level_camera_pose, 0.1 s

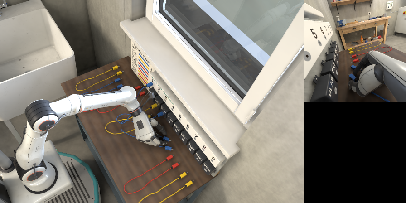R 143 1230 598, 70 72 1, 0 1 -100, 14, tips 23 41 176, 22 91 177, 9 62 104, -14 57 93, -30 56 84. Base. Camera 1248, 5 83 55, 100 -7 0
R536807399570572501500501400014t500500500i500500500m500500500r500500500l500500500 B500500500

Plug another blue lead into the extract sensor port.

R536809399569572501501501400000t501519495i503481494m500500495r500500496l501501496
